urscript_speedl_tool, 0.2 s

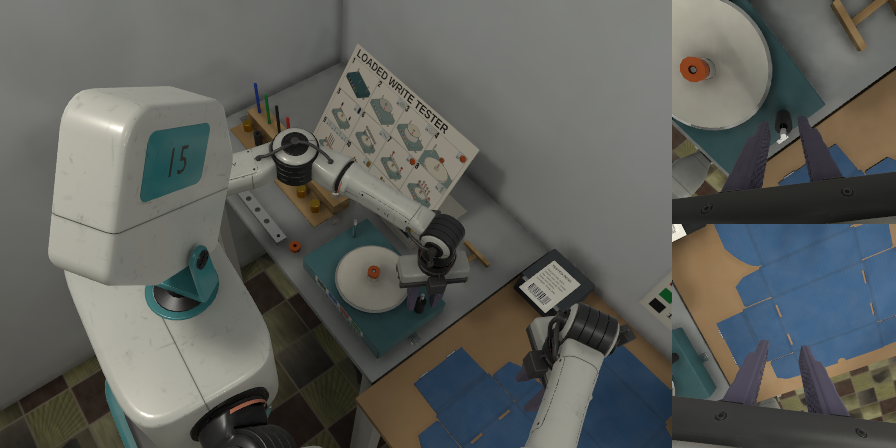R 347 956 305, 0 100 1, 11 1 -99, 40. L 204 1087 534, 1 100 0, 99 -1 11, 36. Base. Camera 1997, 2 83 56, 100 -2 0

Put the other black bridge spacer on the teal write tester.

speedl(in_tool([0.000, 0.000, 0.000, 0.00, 0.00, 0.00]), a=5) # right
rq_move(176) # right
speedl(in_tool([0.000, 0.001, -0.162, 0.00, 0.00, -0.18]), a=5) # left
rq_move(183) # left
set_base([0.000, 0.000, 0.00])
